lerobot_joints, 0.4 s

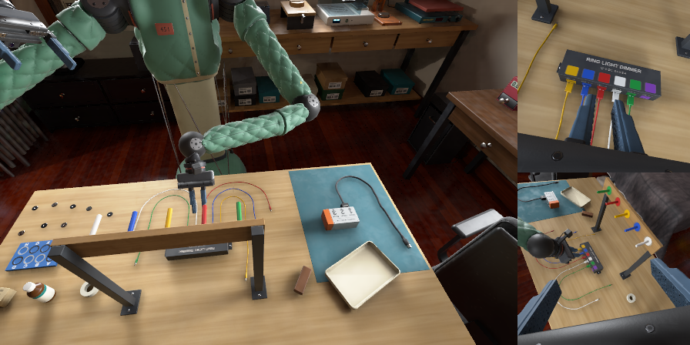R joints 48 58 -13 134 -100 86 -12, 632 -283 1298, 61 48 -63, 79 -46 41, 110. L joints 52 26 -73 108 -164 78 66, 793 -44 860, 70 -11 -70, -16 -99 0, 21. Torso joints 712. Camera 1277 30 1533, -65 17 -74, 26 96 -1
{"right_j1.pos": 47.8, "right_j2.pos": 57.6, "right_j3.pos": -12.8, "right_j4.pos": 133.9, "right_j5.pos": -99.6, "right_j6.pos": 85.6, "right_j7.pos": -12.0, "right_grip.pos": 100, "left_j1.pos": 51.6, "left_j2.pos": 26.2, "left_j3.pos": -72.6, "left_j4.pos": 107.7, "left_j5.pos": -164.4, "left_j6.pos": 78.4, "left_j7.pos": 65.8, "left_grip.pos": 19, "t1.pos": 712.1}

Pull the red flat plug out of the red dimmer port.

{"right_j1.pos": 47.8, "right_j2.pos": 57.6, "right_j3.pos": -12.8, "right_j4.pos": 133.9, "right_j5.pos": -99.6, "right_j6.pos": 85.6, "right_j7.pos": -12.0, "right_grip.pos": 100, "left_j1.pos": 54.7, "left_j2.pos": 25.4, "left_j3.pos": -79.4, "left_j4.pos": 100.1, "left_j5.pos": -164.4, "left_j6.pos": 70.9, "left_j7.pos": 70.0, "left_grip.pos": 19, "t1.pos": 711.5}
